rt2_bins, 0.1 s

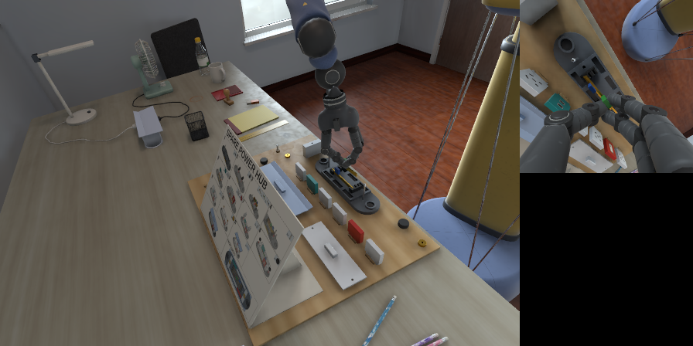R 607 -256 113, -2 23 -97, -60 78 19, 0, tips 0 -10 176, 15 10 178, -15 2 175. Camera 1191 189 707, -40 -64 -65, -77 62 -13

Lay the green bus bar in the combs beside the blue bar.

0 128 129 123 128 128 128 255 128 128 128 128 128 128 128 128 128
